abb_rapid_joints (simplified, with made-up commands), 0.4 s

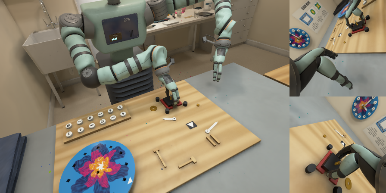R joints 69 13 -60 94 61 -117 117, 502 73 37, 1 1 -100, 100 0 1, 51, tips 13 7 104, 17 70 105, 3 70 105. L joints 94 93 -103 112 110 -30 -1, 498 310 86, 0 -1 -100, -77 64 0, 81, tips 13 10 103, 18 -89 104, 3 -89 105. Torso joints 200. Base. Camera 955 -204 480, -74 25 -62, 40 91 -10
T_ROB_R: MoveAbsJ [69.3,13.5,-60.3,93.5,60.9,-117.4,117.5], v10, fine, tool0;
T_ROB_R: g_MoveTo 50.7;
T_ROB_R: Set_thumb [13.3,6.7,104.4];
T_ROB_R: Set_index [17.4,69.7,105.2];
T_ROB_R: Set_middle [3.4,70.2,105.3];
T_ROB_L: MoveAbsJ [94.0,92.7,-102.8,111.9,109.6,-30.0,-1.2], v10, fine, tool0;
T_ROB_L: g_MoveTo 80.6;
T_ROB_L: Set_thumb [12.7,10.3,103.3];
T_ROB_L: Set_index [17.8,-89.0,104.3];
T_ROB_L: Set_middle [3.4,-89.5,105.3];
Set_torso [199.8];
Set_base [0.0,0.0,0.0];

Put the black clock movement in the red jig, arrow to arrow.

T_ROB_R: MoveAbsJ [69.4,12.9,-60.9,92.6,60.4,-117.4,117.2], v10, fine, tool0;
T_ROB_R: g_MoveTo 35.9;
T_ROB_R: Set_thumb [13.8,26.8,101.9];
T_ROB_R: Set_index [16.9,56.0,104.4];
T_ROB_R: Set_middle [3.5,62.7,104.1];
T_ROB_L: MoveAbsJ [94.0,92.8,-102.8,111.9,109.7,-30.0,-1.3], v10, fine, tool0;
Set_base [0.1,-0.2,0.0];
